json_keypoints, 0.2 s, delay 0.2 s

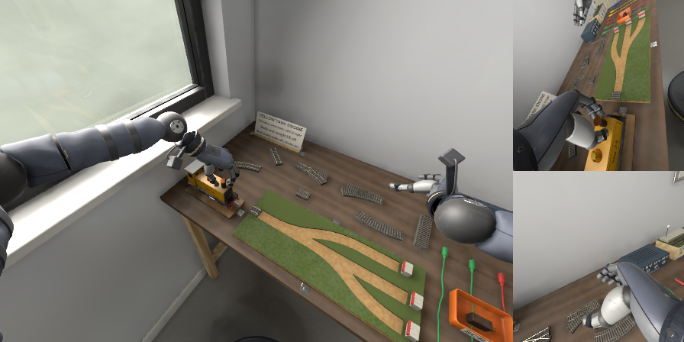R 497 -399 189, 74 20 -64, 26 -97 0, 76, tips 15 1 125, 21 92 125, 4 93 126, -12 93 121, -27 94 107. L 560 105 117, 0 2 -100, -8 100 2, 22, tips 15 -28 125, 24 -65 125, 6 -65 125, -10 -40 66, -21 -39 59. Base. Camera 131 0 609, 70 0 -72, 0 -100 0
{"right": {"points": [407.8, -422.5, 266.4, 484.0, -352.3, 189.1, 509.3, -445.3, 189.6], "thumb": [14.9, 1.0, 124.6], "index": [20.9, 92.1, 125.2], "middle": [4.1, 92.6, 125.5], "ring": [-12.5, 92.7, 121.4], "little": [-27.5, 94.0, 107.4]}, "left": {"points": [560.0, 102.9, 236.7, 557.8, 125.5, 117.0, 561.3, 84.1, 116.4], "thumb": [15.4, -28.3, 124.6], "index": [24.1, -64.9, 125.3], "middle": [6.5, -65.0, 125.2], "ring": [-10.0, -40.1, 65.9], "little": [-21.2, -39.5, 58.9]}, "base": [0.0, 0.0, 0.000]}

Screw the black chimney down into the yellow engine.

{"right": {"points": [408.0, -422.9, 266.2, 484.3, -352.6, 188.9, 509.5, -445.8, 189.4], "thumb": [14.9, 0.5, 124.3], "index": [20.8, 92.8, 125.9], "middle": [4.1, 92.8, 125.5], "ring": [-12.4, 92.0, 121.8], "little": [-27.2, 93.9, 107.4]}, "left": {"points": [559.7, 103.8, 237.7, 547.4, 121.2, 117.8, 571.6, 87.4, 117.6], "thumb": [15.5, -28.3, 124.6], "middle": [6.5, -65.6, 125.2], "ring": [-10.1, -40.1, 65.9], "little": [-21.3, -39.4, 59.7]}, "base": [-0.2, 0.0, 0.000]}
